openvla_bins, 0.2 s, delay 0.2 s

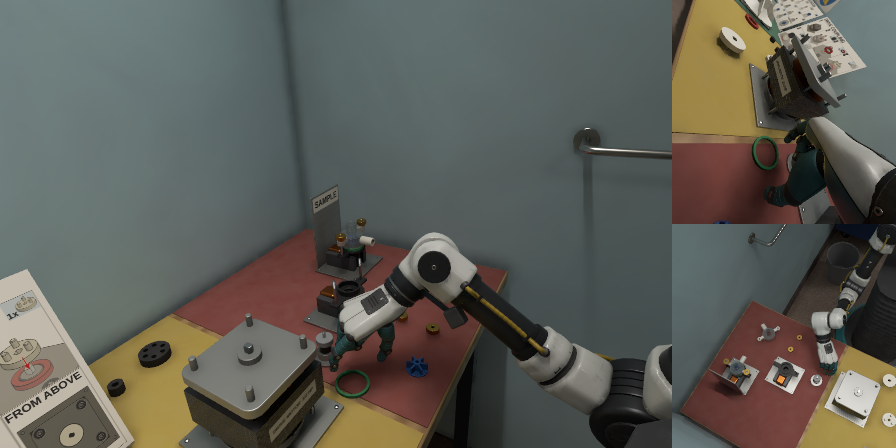R 38 232 689, -12 84 53, -94 8 -34, 49, tips 15 3 124, 15 91 125, 6 44 74, -10 40 66, -22 39 60. Base. Camera 526, -7 -91 -40

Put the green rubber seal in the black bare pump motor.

123 138 127 117 147 123 117 128 126 127 128 129 127 128 127 128 128 128 129 128 128 128 128 128 128
